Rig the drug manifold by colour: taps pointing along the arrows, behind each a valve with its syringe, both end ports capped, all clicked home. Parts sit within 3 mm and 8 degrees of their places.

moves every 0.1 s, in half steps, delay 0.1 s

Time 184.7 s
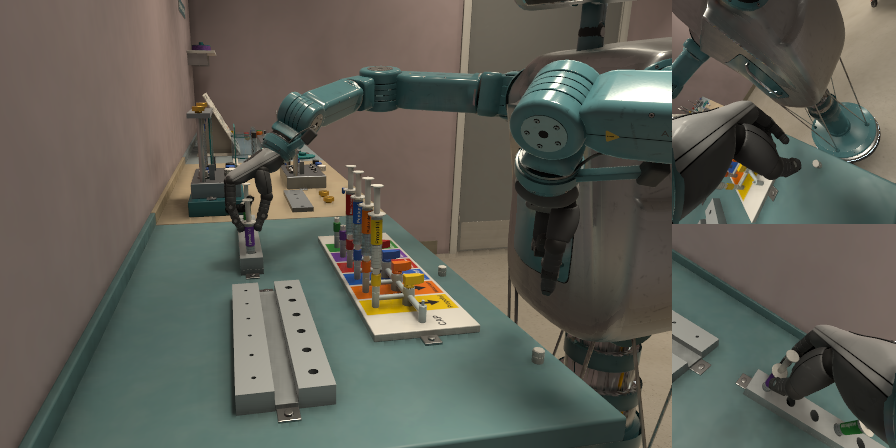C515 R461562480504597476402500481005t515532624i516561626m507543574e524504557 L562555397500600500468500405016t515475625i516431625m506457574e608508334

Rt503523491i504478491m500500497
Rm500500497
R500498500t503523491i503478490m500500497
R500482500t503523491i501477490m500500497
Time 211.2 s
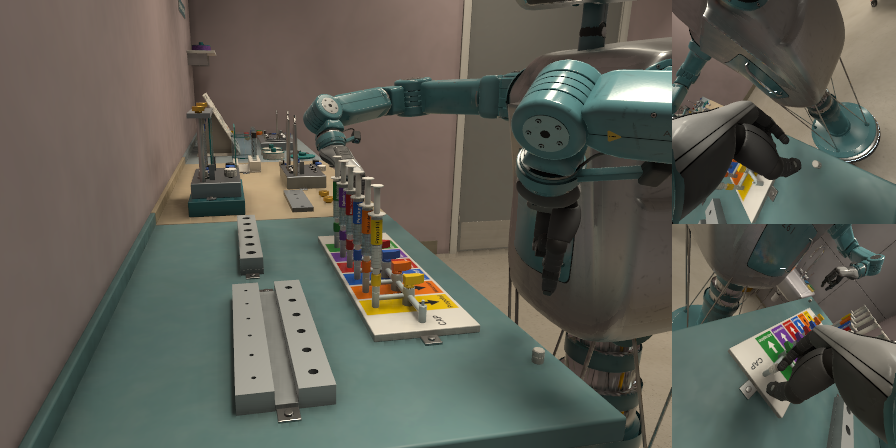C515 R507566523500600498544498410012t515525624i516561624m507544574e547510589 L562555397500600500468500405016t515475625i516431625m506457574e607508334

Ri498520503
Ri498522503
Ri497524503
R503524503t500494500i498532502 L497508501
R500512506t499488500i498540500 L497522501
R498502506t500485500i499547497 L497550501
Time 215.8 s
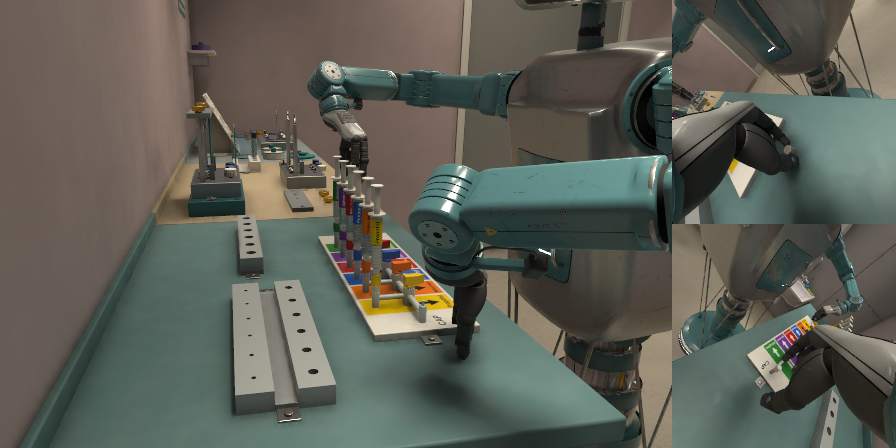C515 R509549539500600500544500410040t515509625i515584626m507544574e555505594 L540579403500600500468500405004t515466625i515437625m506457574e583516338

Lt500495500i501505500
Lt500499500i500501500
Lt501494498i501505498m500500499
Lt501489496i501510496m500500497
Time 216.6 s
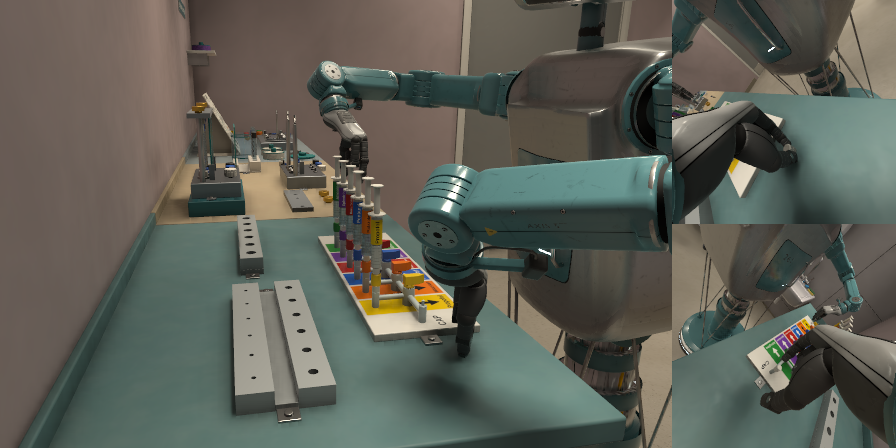C515 R509549539500600500544500410040t515509625i515584626m507544574e555505594 L540578403501600500468500405000t515463624i516440625m506457571e583516338

L484458524m500500497
L469448548
L461446562m500500497
L460452566e435488529
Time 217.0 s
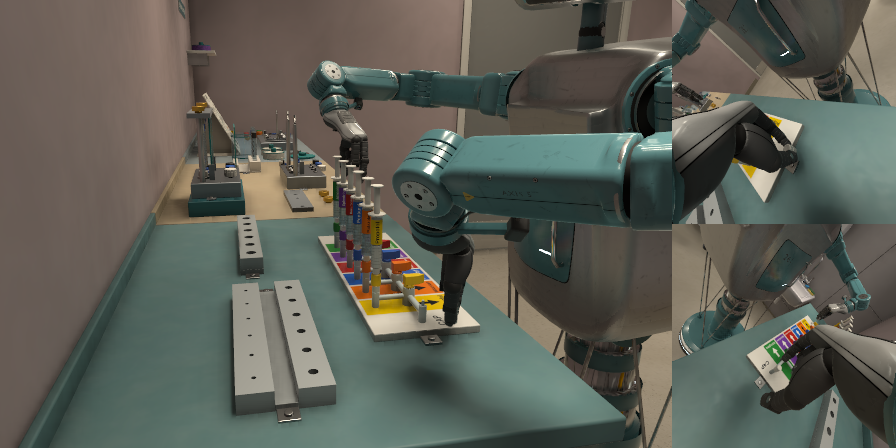C515 R509549539500600500544500410040t515509625i515584626m507544574e555505594 L535568411501600500467500405000t515463624i516440625m506456567e575514342

L467472554m500500497e447488527
L479496533
L490510515m500499497
hold
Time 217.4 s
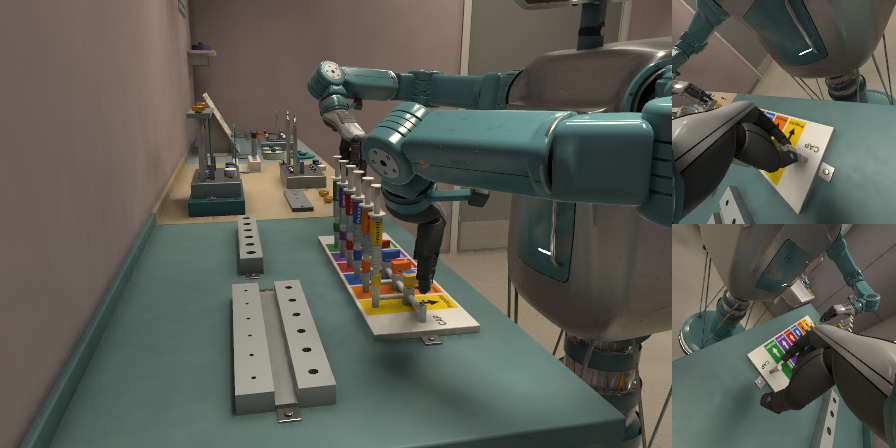C515 R509549539500600500544500410040t515509625i515584626m507544574e555505594 L530565419501600500468500405000t515463624i516440625m506456564e567513346

L500502500501500503500
L500500500
hold
L498502499
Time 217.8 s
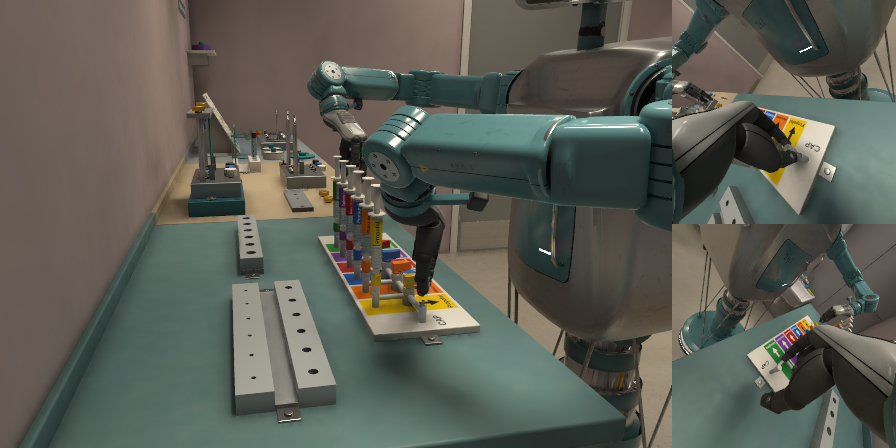C515 R509549539500600500544500410040t515509625i515584626m507544574e555505594 L530565420500600500468500405001t515463624i516440625m506455563e567514346

L500506496
L500508496
L499510497
L500512500
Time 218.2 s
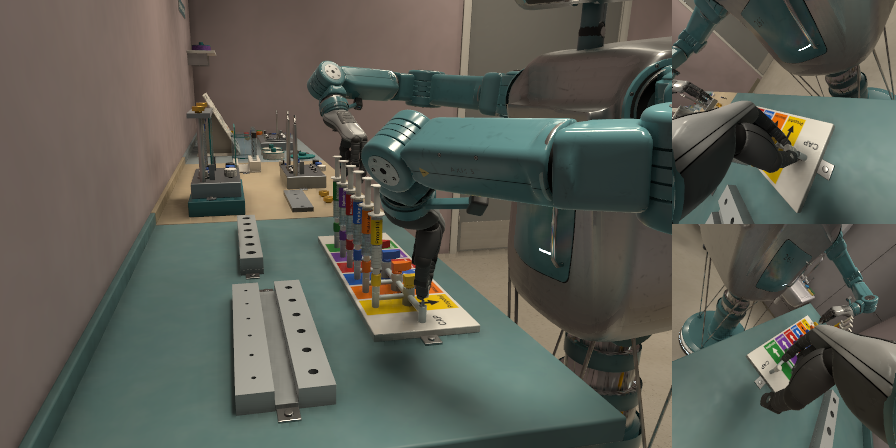C515 R509549539500600500544500410040t515509625i515584626m507544574e555505594 L529567419500600500468500405001t515463624i516440625m506455563e567514346

L500514500
L500510500
hold
L500502500
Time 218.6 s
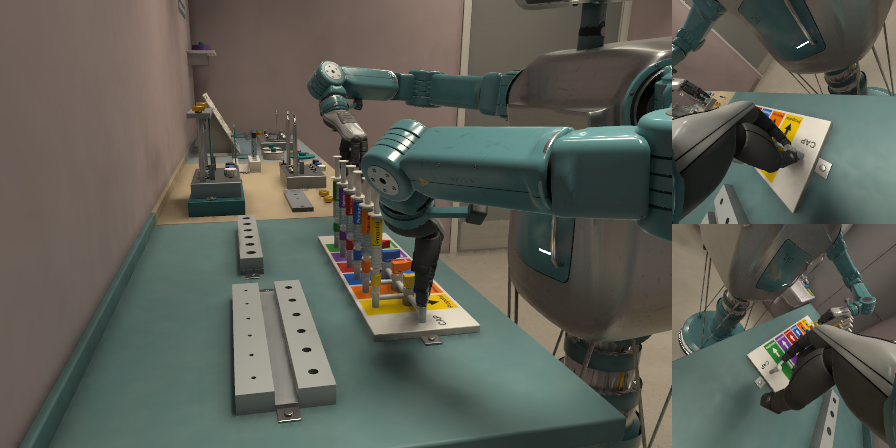C515 R509549539500600500544500410040t515509625i515584626m507544574e555505594 L529569419500600500468500405001t515463624i516440625m506455563e567515346

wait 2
Lt501494498i501506498
L500502500t499500500i500501500
Lt500501500i500499500
L500502500t500501500i500498500
L500500500t501502500i500498500
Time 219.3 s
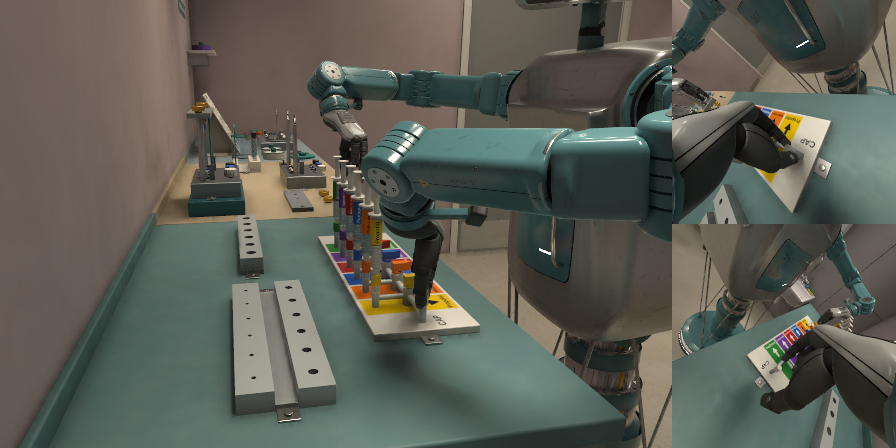C515 R509549539500600500544500410040t515509625i515584626m507544574e555505594 L529569419500600500468500405003t515465625i515438626m506455563e567515346

L500494500t501502500i500497500
L500476500t500509500i499493500m500501504
L499464497i500495500
L490472481i500497500m500502505
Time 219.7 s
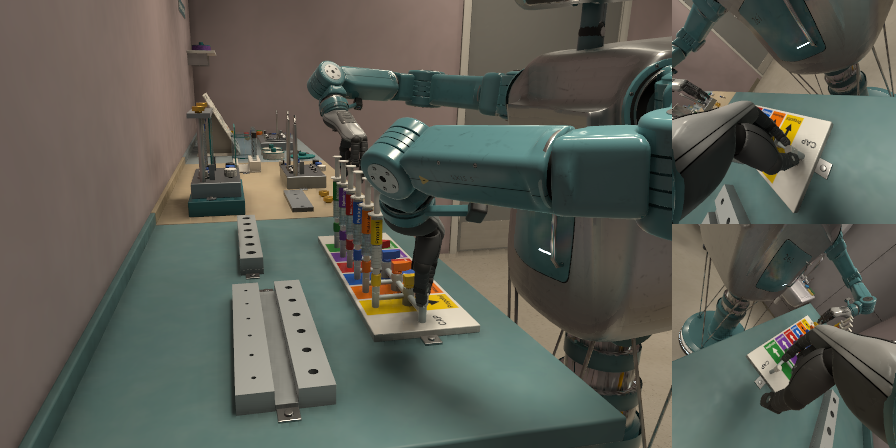C515 R509549539500600500544500410040t515509625i515584626m507544574e555505594 L529566419499600500468500405011t515470625i515433626m506456565e567514346

L485490466m500500506
L487504473m500500505
L495510490m500499504
L499516497
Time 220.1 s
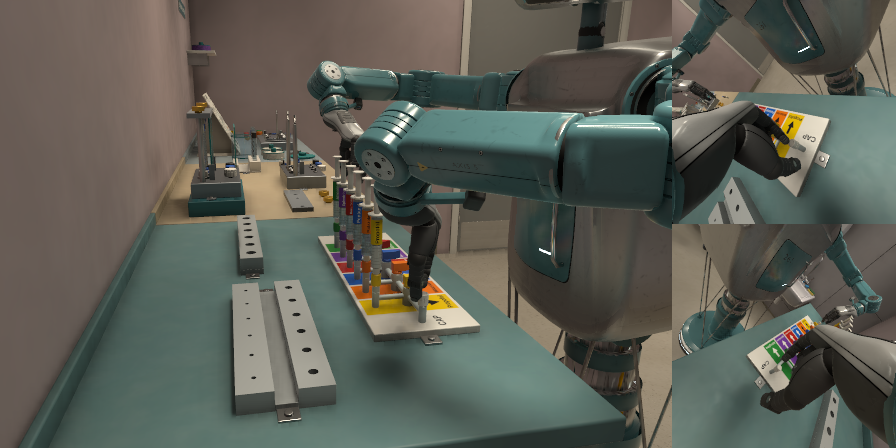C515 R509549539500600500544500410040t515509625i515584626m507544574e555505594 L527564414500600501468500405015t515474625i515432626m506457571e569514345

L501520498m500500502
L500522496m500500502
L500528494
L500528494
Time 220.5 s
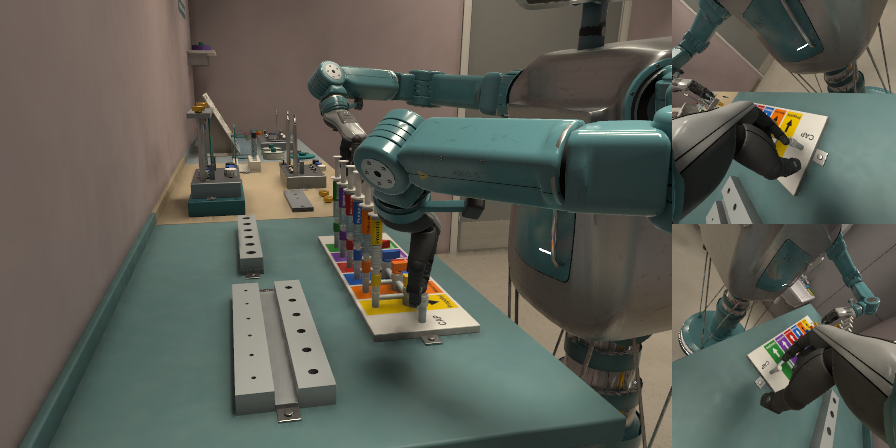C515 R509549539500600500544500410040t515509625i515584626m507544574e555505594 L527566414500600502468502405015t515474625i516433625m506457574e569515345

Li499498501
hold
Li499497502
Lt501503500i500493502
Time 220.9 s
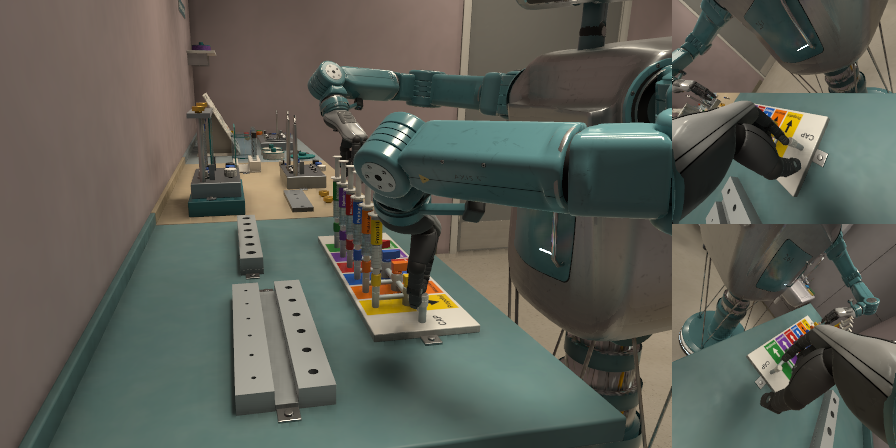C515 R509549539500600500544500410040t515509625i515584626m507544574e555505594 L527566414500600503468503405014t515474625i515433625m506457574e569515345

L498518495494500500500t501509500i500486501e495498502
L499510497t500514500i500478501e492492503
L500502500t500513500i500475500
L503490503i500475499
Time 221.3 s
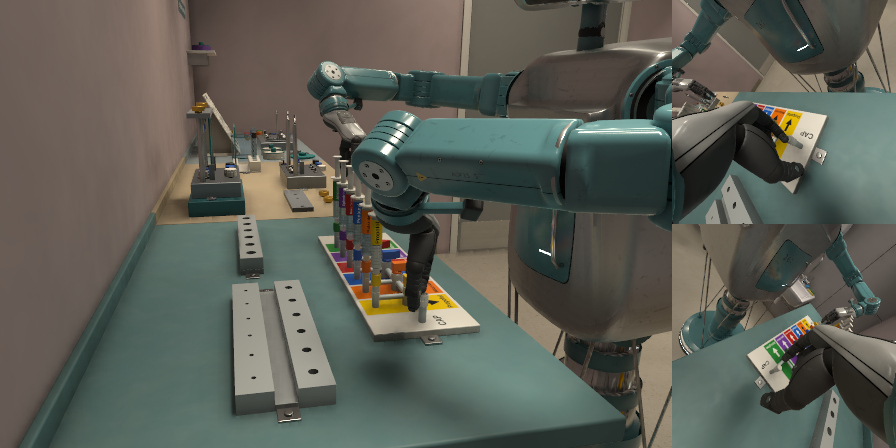C515 R509549539500600500544500410040t515509625i515584626m507544574e555506594 L527566413500600501468501405034t515487625i515418626m506457574e569514345

L505474498i500490499
L509458486i500505500
L522446464i500509501
L534438445
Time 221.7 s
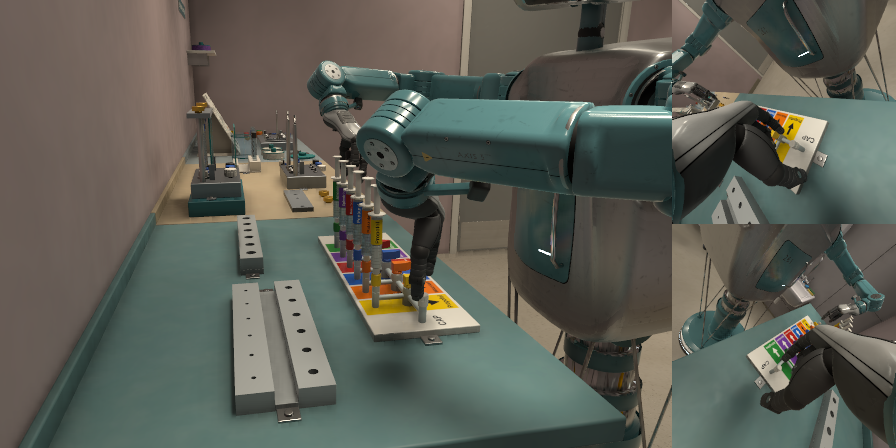C515 R509549539500600500544500410040t515509625i515584626m507544574e555506594 L529558410500600500468500405041t515491625i515412625m506457574e572511343

L533446446i500504500
L523462462
L512482481
hold
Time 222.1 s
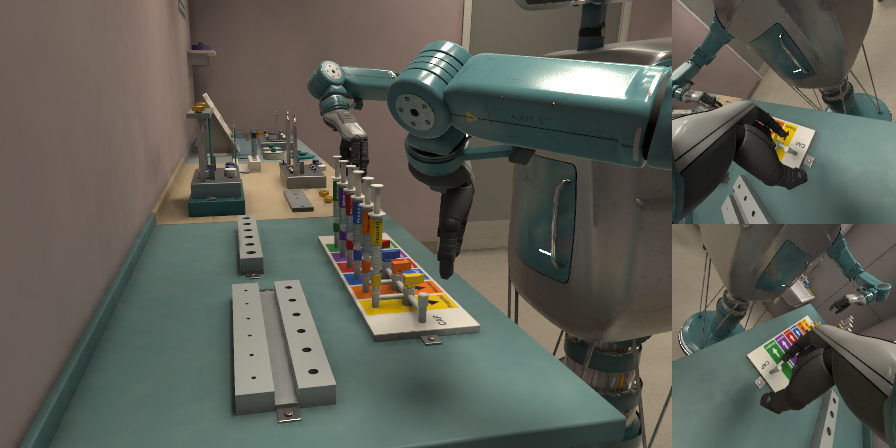C515 R509549539500600500544500410040t515509625i515584626m507544574e555505594 L535549402500600500468500405039t515491625i515416625m506457574e580508339

hold
L498500499
hold
hold
hold
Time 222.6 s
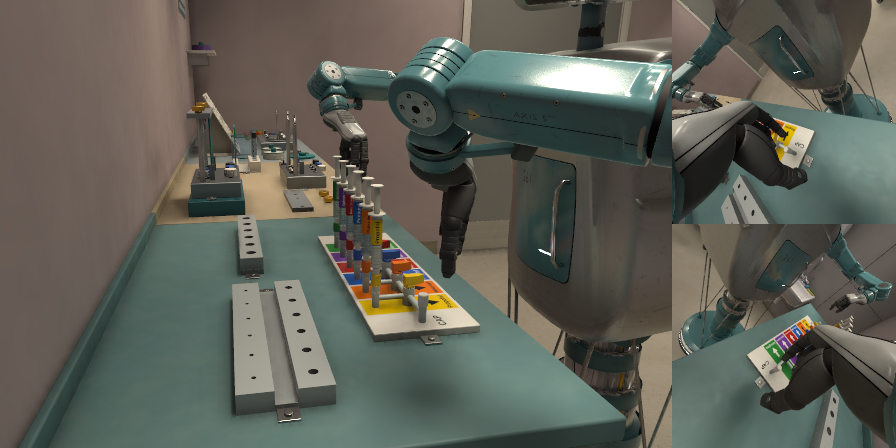C515 R509549539500600500544500410040t515509625i515584626m507544574e555505594 L534549401500600500468500405039t515491625i515416625m506457574e580508339

hold
hold
hold
hold
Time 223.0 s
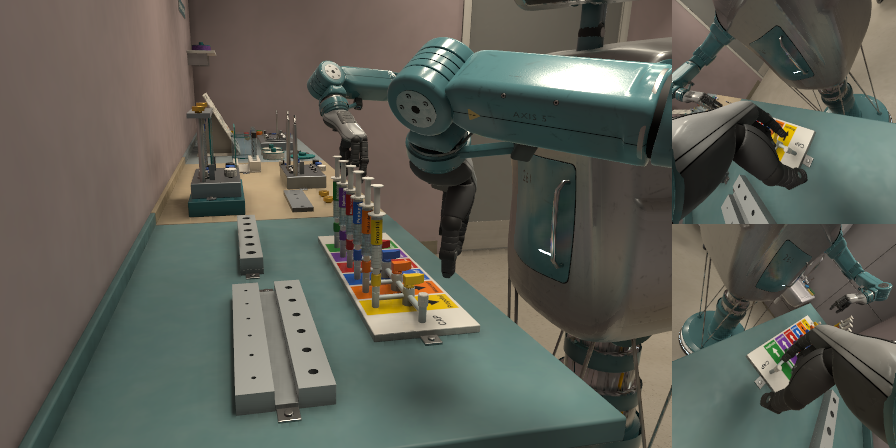C515 R509549539500600500544500410040t515509625i515584626m507544574e555505594 L534549401500600500468500405039t515491625i515416625m506457574e580508339

hold
hold
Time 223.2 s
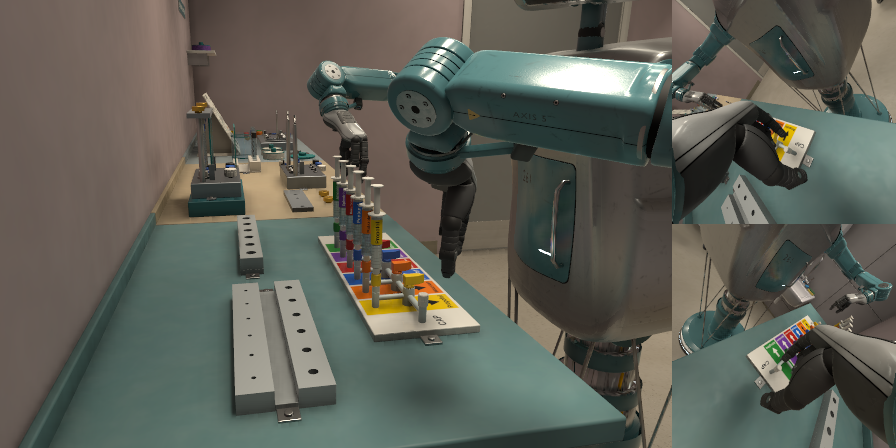C515 R509549539500600500544500410040t515509625i515584626m507544574e555505594 L534549401500600500468500405039t515491625i515416625m506457574e580508339

hold
hold
hold
hold
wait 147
done
